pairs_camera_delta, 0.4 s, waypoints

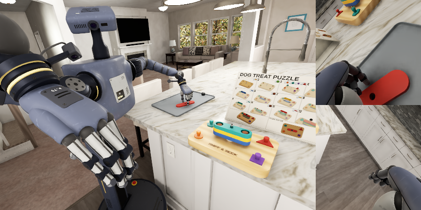R -97 91 254, 9 91 40, 94 6 -35, 96, tips 15 -12 123, 21 106 124, 4 106 125, -13 107 122, -28 104 102. L 214 -21 1174, 9 91 40, -40 -34 85, 33, tips 15 -13 124, 15 -80 126, 6 -44 74, -10 -40 66, -21 -39 60. Base. Camera 1409, -9 -91 -40

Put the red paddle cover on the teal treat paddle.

R: position x=+0 y=+0 z=+0 | L: position x=+0 y=+6 z=+2 rotation rx=+0.0 ry=+0.0 rz=-0.1 grip=-21 thumb thumb_x=+1 thumb_y=-11 thumb_z=-1 index index_x=+1 index_y=+9 index_z=-1 middle middle_x=+0 middle_y=+0 middle_z=+0 ring ring_x=+0 ring_y=+0 ring_z=-1 little little_x=+0 little_y=+0 little_z=+0 | base forward=+0 left=+0 turn_left=+0.0
